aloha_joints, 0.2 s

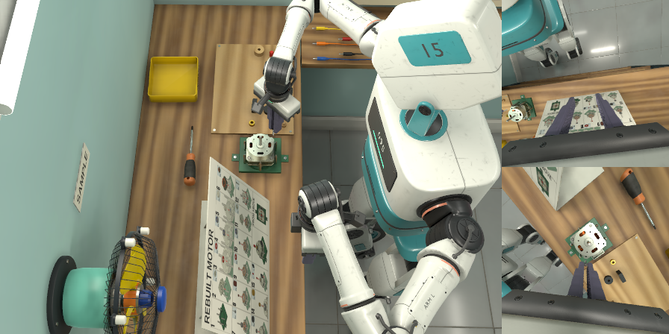R joints 68 64 -70 131 -97 96 29, 337 -251 109, 0 0 -100, 59 -81 0, 8. L joints 108 48 -79 121 -66 104 -111, 339 177 283, 0 0 -100, 16 99 0, 51. Torso joints 372. Base. Camera 526 628 1578, -6 -46 -89, -99 14 -1
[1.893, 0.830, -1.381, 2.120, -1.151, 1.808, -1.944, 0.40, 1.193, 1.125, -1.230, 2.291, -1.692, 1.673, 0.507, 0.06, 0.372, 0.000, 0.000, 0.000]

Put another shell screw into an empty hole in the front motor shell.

[1.893, 0.829, -1.381, 2.119, -1.151, 1.808, -1.945, 0.40, 1.186, 1.114, -1.236, 2.280, -1.705, 1.668, 0.505, 0.00, 0.372, 0.000, 0.000, 0.000]
